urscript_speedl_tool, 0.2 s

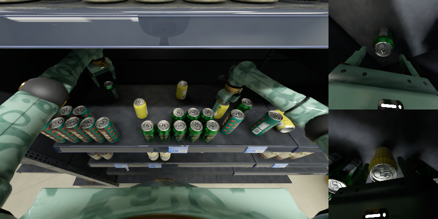R 309 448 396, 0 100 0, 87 0 49, 79. L -343 386 547, -14 98 15, -71 0 -71, 92. Base. Head 0 50. Camera 525, 0 77 64, 100 0 0

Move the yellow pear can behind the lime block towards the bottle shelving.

speedl(in_tool([0.000, 0.000, 0.000, 0.00, 0.00, 0.00]), a=5) # right
rq_move(73) # right
speedl(in_tool([0.000, 0.000, 0.000, 0.00, 0.00, 0.00]), a=5) # left
rq_move(41) # left
set_base([0.000, 0.000, 0.00])
set_head([0.00, 0.00])
